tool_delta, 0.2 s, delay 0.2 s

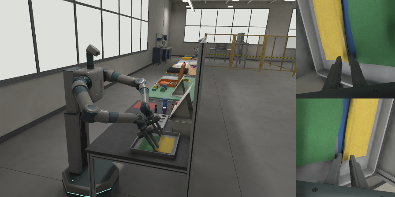R 83 794 1378, 56 82 -14, 79 -57 -20, 20. L 137 793 1593, 56 82 -14, -79 57 20, 20. Base. Camera 832, 1 29 96, 100 -3 0

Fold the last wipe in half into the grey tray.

R500498489501499499500 L501502488500499499500 B500500500
